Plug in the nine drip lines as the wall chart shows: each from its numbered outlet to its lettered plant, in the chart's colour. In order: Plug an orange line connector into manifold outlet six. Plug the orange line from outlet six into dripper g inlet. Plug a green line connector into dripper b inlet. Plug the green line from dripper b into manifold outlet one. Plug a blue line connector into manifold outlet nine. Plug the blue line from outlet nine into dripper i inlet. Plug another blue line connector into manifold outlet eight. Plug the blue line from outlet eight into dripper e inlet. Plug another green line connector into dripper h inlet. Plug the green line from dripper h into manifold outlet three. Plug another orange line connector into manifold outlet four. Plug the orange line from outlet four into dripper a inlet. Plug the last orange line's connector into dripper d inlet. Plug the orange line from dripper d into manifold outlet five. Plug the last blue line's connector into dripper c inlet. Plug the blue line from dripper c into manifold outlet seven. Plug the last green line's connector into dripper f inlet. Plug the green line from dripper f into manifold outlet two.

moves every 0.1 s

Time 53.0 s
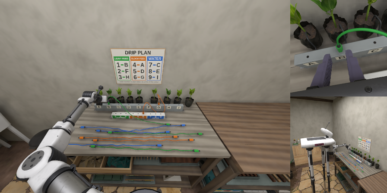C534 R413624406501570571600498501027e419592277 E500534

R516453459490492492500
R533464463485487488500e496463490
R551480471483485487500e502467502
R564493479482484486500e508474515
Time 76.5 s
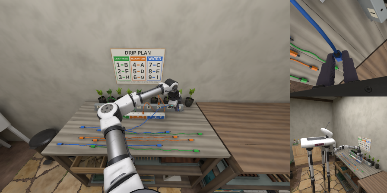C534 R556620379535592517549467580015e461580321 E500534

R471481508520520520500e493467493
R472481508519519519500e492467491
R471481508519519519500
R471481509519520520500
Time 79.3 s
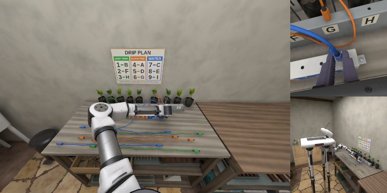C534 R531643396501571571600498500014e453575316 E500534

R500508500
R500510500
R500507500
hold
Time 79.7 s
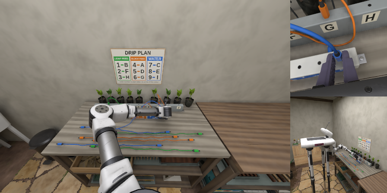C534 R531646396501570571600498500014e454578317 E500534

hold
R500504500
hold
R500505500
R500509500
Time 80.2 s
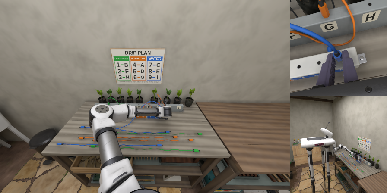C534 R531646396501570571600498500014e454578317 E500534

R500512500
R500514500e501505501
R500515500e501504501
Re502502501
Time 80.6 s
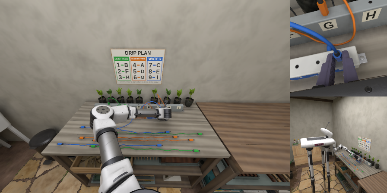C534 R531648396501569572600498500015e454580317 E500534

R500507500
R499501500
R499498499
hold
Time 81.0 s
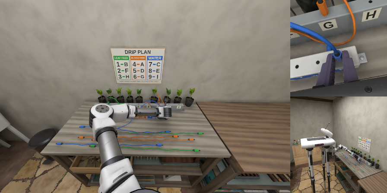C534 R531646396501570571600498500014e454577316 E500534

R500498499
hold
hold
R500498499500500500512
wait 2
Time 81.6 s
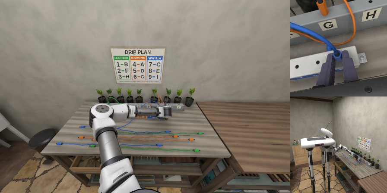C534 R531646396501571571600498500020e454577317 E500534

hold
hold
hold
R499494496
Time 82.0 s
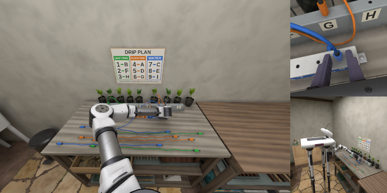C534 R531646395501571571600498500026e454577316 E500534

R499483488e495487496
R499469478e492475492
R499457469e490468488
R493453462496504505500
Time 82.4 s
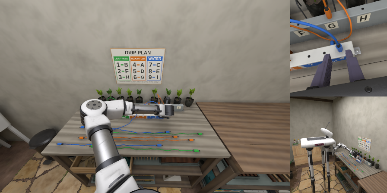C534 R531632385501571571600499499026e450569313 E500534

R483454458490510511500
R468464459485516517500e473469467
R451479464482519519500e465491464
R440493470481520520500e465501464
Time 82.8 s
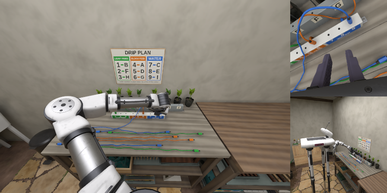C534 R515619368497584553595520474026e439556300 E500534

R437501475481520521500
R437505479481520521500e480496472
R437506482480520521500e483505479
R437508485480521521500
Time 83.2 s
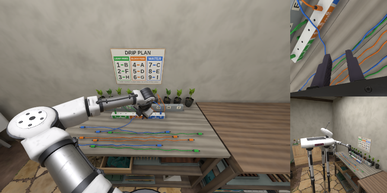C534 R488621359483594531573533440026e429557287 E500534

R437510489481521521500
R437510493481520522500
R437511496481520522500e497503496
R436513500481520521500e497506498
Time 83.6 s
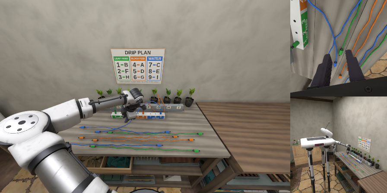C534 R462625356461591513540530413026e426556282 E500534

R434516503481520521500e500500500
R433517506481520521500
R432520508482520521500
R439525508484518519500
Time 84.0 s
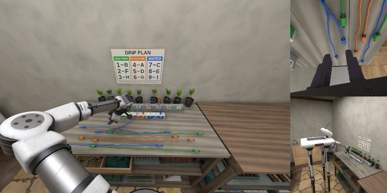C534 R433634357438578504506510401026e426557282 E500534

R453531506487514515500e502509509
R471532504492510510500e502512510
R487529502e501514508
R497521501
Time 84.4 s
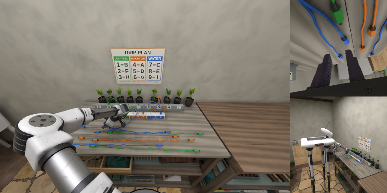C534 R423646359430571504494500400026e426562286 E500534

hold
R500502500500500500500
hold
hold
R491503497500497500500
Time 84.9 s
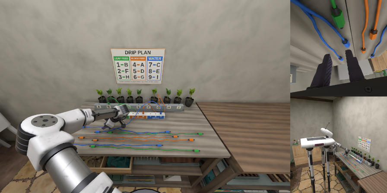C534 R422647359430571504494500400026e426563286 E500534

R482507494500493500500
R475513492500489500500
R474517492500487500500
R479520494500491500500
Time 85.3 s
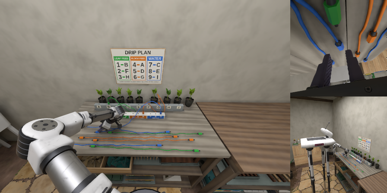C534 R413652355430571494509500400026e425568286 E500534

R487520497
R494516498
R498510499
R500505500
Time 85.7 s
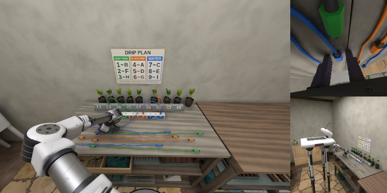C534 R409658354430571492511500401026e424572286 E500534

R500505500499500500473
hold
hold
R500505500
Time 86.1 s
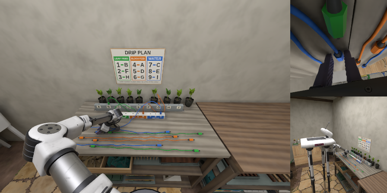C534 R409658355429570492511500401015e424573286 E500534

hold
hold
R501503498
R502499498e500493498
R503492498
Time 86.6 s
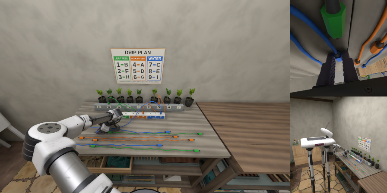C534 R410658354430571492511500401015e424572286 E500534

R504484500
R504482501
R504485500
R503491500
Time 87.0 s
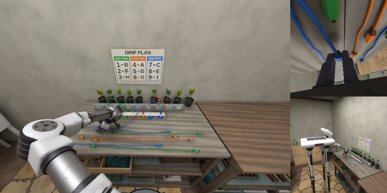C534 R412651355430571492511499401014e425568286 E500534

hold
R500498500
R500499500
hold
hold
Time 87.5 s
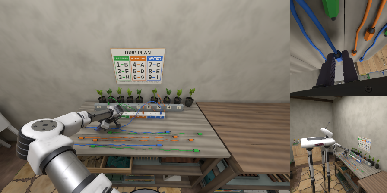C534 R412650355430571492511499401014e425567285 E500534

R500487500
R501472501501500500500
R508457501503498497500e502474491
R518451503505495495500e504472492
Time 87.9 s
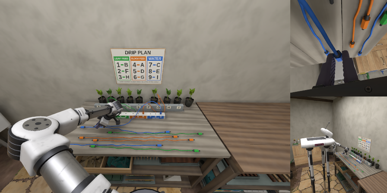C534 R413640355431572492512502401014e425561283 E500534

R536458507508492493500e506480499
R554470510510491491500e509490509
R564480512511490489500e510496514
R566485512512489488500e511500517
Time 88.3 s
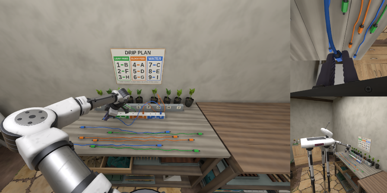C534 R434625359442581496526513404014e428555285 E500534

R567487512512488488500e512501518
R567487513513487488500e513503519
R567487514514487487500e513504519
R567488516514487486500e514505520
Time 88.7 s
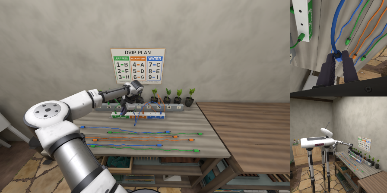C534 R463619365457590503546525415014e434555293 E500534

R566489518515487486500e516505521
R566489519515487486500e518504521
R566490521515487486500e520503521
R566490523515486486500e523505523
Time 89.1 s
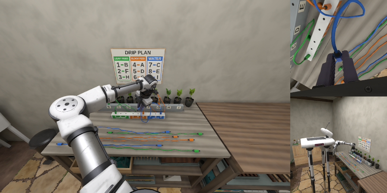C534 R492614374474595517567531433014e442557303 E500534

R566491525516486486500e525506523
R565492527516487486500e527507523
R564493528515487486500e530507523
R563493530515487486500e534504522
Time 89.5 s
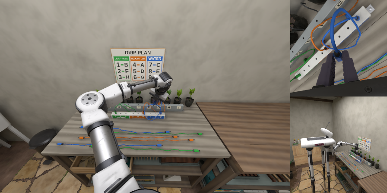C534 R520611386488593534585527456014e454560313 E500534

R563494531515487486500e537504521
R562494531515488487500e540508521
R562493532515488488500e543508519
R562495532514488488500e548507517
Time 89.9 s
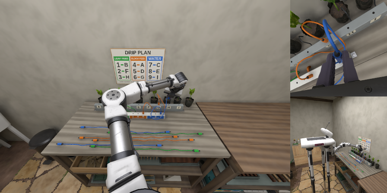C534 R547608400497585552596517478014e472562323 E500534

R561500532514489488500e550510515
R557509531513490489500e550516513
R545528527512491490500e540524510
R530545521511492492500e527531507
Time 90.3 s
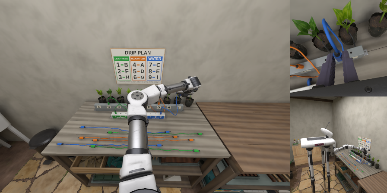C534 R571613413500575566600504496014e493569328 E500534

R514551513507495495500e515530505
R504547507e505525502
R499535503e501518501
R498523502
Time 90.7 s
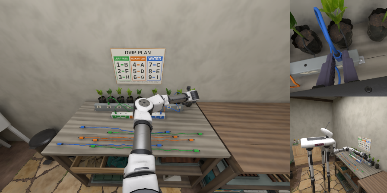C534 R575632416500571571600499500014e497580330 E500534

R499511501
hold
R499500500
hold
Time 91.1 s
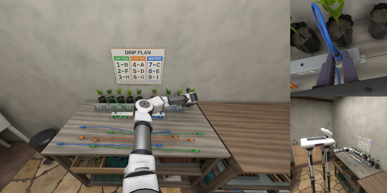C534 R574634417500571571600500500014e498581330 E500534

hold
hold
R501501504
R502501507
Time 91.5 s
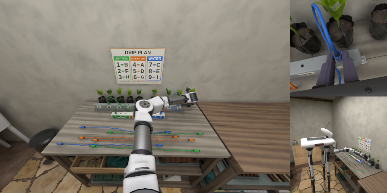C534 R574635418500571570600500500014e498582330 E500534

R502503505501500499500
R501505502
R500509500
R500511500
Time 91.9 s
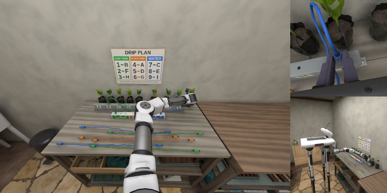C534 R575637419501570571600499500015e499583330 E500534

R501508500
hold
hold
hold
R500507500
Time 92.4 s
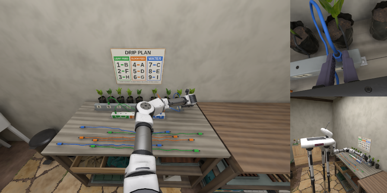C534 R575638419500570571600499501014e499584330 E500534

R500511500
R500514500
R500516501
hold
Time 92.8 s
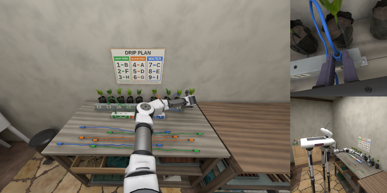C534 R575640419501569572600499500015e499586330 E500534

R500510500
R500505500e501496500
R500500500
R500499500
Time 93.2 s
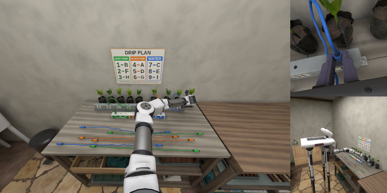C534 R575640418501570571600499500014e499584330 E500534

hold
hold
R500499500499500500512
hold
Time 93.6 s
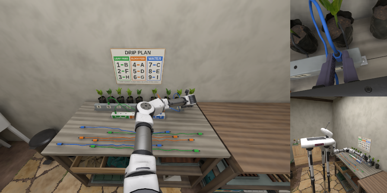C534 R575640419501571571600499500014e499584330 E500534

hold
hold
hold
R500500500
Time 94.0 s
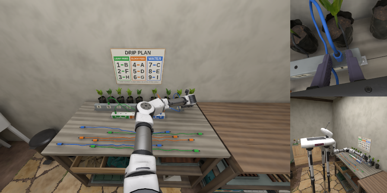C534 R575640419501571571600499500026e499584330 E500534

R500494496
R500484489
R499472479
R499460471e484475498
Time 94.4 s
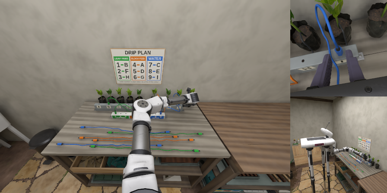C534 R575631412501571571600499500026e496581330 E500534

R497455465497496497500e484473497
R494457460490488490500e484477496
R489467458485482485500e482486496
R482478457482480482500e475497496
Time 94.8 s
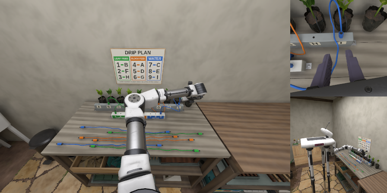C534 R572614395501580560597484520026e488571328 E500534

R477490458482480482500e468505495
R474499461482479482500e466511494
R474505463481479481500e465520493
R474509465481479481500e464524491
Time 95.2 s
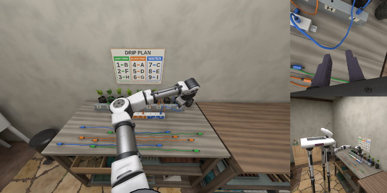C534 R561614378511592539578468553026e474576326 E500534

R473511468481479482500e461528489
R472513470481479482500e461532484
R472515473481479481500e461537480
R471516476482480481500e460538475
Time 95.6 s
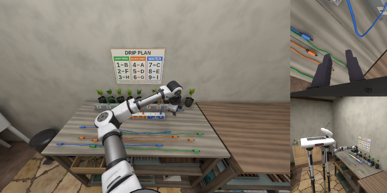C534 R550620365529594520548468582026e457589319 E500534

R470519479482480481500
R469522483481479481500
R468525486481480482500
R468529488482480482500
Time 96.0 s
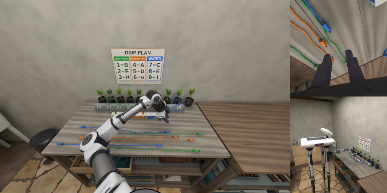C534 R536629358550586508513483598026e442609304 E500534

R472533491484481483500e481547456
R480536493486485486500
R488534496491490491500
R496528499496496496500
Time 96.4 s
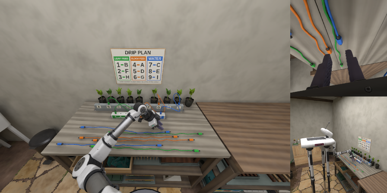C534 R528644355564576506492500600026e437627287 E500534

R499518500
R500508500
hold
R500500500
hold
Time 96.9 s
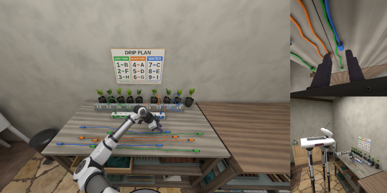C534 R528647355564576505492500600026e438630285 E500534

R504501501
R513504503
R520509504e509500511
R525514505500499500500
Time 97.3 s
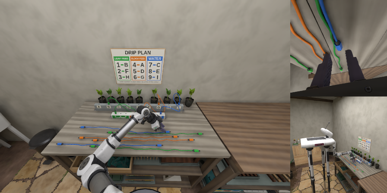C534 R534650357564577505492500600026e440631288 E500534

R523517504
R516519503
R507517502
R503512500
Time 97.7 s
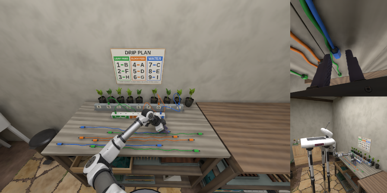C534 R540657358564577505491500600026e445634290 E500534

R501507500
R500503500
R500502500500500500497
R500502500500500500473
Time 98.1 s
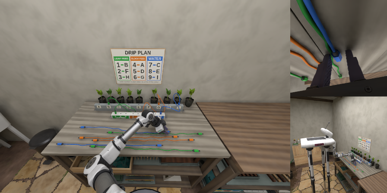C534 R540659358564576506491500600027e445635289 E500534

hold
hold
hold
hold
R499496500
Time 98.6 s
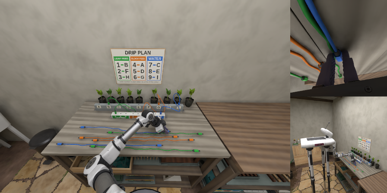C534 R540658358564576506491500600015e445635289 E500534

R497491500
R496486500e495491504
R496483500
R496484500
